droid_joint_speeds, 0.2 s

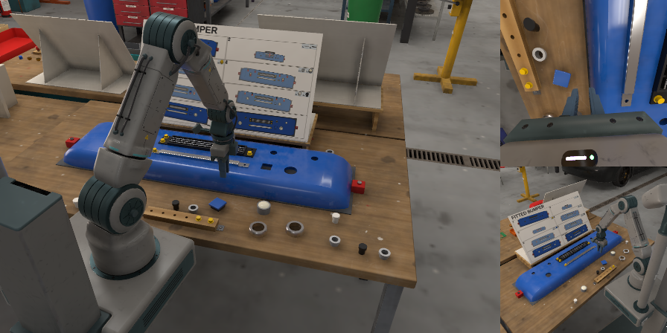R joints 9 33 6 116 -7 32 -98, 513 -37 102, 0 0 -100, 99 16 0, 19. Torso joints 577. Base. Camera -457 -559 890, 75 33 -57, 41 -91 0

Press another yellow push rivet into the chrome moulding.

[0.02, -0.33, 0.00, 0.81, -0.05, -0.48, 0.07, 0.82, 0.000, 0.000, 0.000, 0.00]
